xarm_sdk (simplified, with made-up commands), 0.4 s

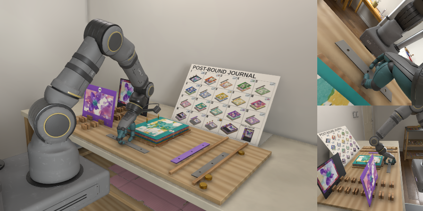R 346 18 845, 0 0 -100, -100 -3 0, 8, tips 16 23 92, 15 54 92, 4 33 54. Base. Camera -279 -631 1254, 75 60 -28, 64 -77 5
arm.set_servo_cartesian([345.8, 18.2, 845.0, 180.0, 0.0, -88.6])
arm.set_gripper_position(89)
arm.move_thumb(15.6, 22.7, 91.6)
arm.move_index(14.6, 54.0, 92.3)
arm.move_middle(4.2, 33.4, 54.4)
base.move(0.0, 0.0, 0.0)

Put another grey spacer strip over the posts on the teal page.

arm.set_servo_cartesian([346.4, 19.2, 869.6, 180.0, 0.0, -88.5])
arm.set_gripper_position(0)
arm.move_thumb(16.6, 42.8, 79.9)
arm.move_index(18.5, 35.4, 81.3)
arm.move_middle(4.2, 33.3, 54.4)
